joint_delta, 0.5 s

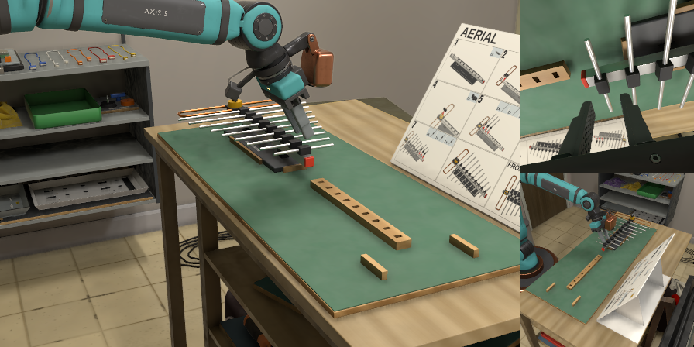R joints -5 1 101 -4 52 9, 760 47 109, 43 -2 -90, 5 100 0, 31. Base. Camera 145 -1099 502, 39 85 -35, 91 -42 -3

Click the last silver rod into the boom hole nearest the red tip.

R413498420461590593500 B500500500
